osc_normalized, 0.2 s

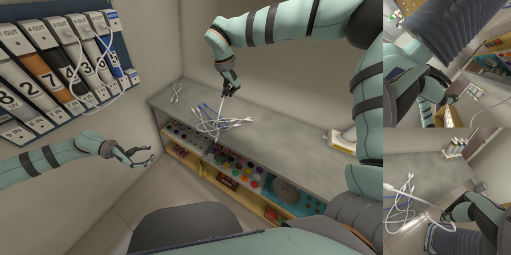R 491 -198 1189, 19 22 -96, -48 -83 -28, 0, tips 11 38 105, 14 44 106, 5 38 53. L 338 109 1070, 34 -93 -15, 93 30 20, 25, tips 13 -20 105, 17 -58 106, 3 -58 105. Base. Head -8 48. Camera 85 -10 1491, 64 -9 -76, -14 -99 0

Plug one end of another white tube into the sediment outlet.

[-0.167, 0.157, 0.112, -0.004, -0.010, -0.136, 1.00, 0.000, 0.000, 0.000, 0.000, 0.000, 0.000, 0.000, 0.000, 0.000, 0.000, 0.000, 0.000, 0.000, 0.000, 0.000, 0.37, 0.000, 0.000, 0.000, 0.000, 0.000, 0.000, 0.000, 0.000, 0.000, 0.000, 0.000, 0.000, 0.000, 0.000]
